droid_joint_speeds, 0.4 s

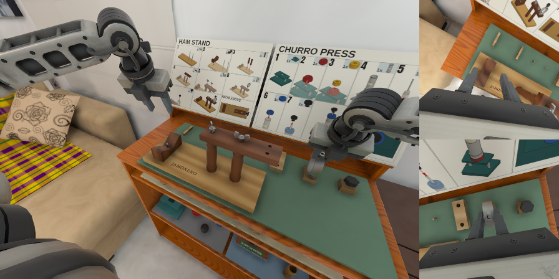R joints 99 30 -101 94 -107 73 70, 550 -111 106, 43 -2 -90, -3 -100 0, 21. L joints 119 77 -101 118 -96 89 54, 432 356 210, 39 11 -91, 24 -97 -1, 50. Torso joints 341. Base. Camera 117 38 425, 70 34 -62, 44 -90 0

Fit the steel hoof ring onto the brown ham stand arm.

[0.22, -0.01, 0.06, 0.00, 0.22, 0.14, -0.06, 1.00, 0.00, 0.00, 0.00, 0.00, 0.00, 0.00, 0.00, 0.54, -0.002, 0.000, 0.000, 0.000]
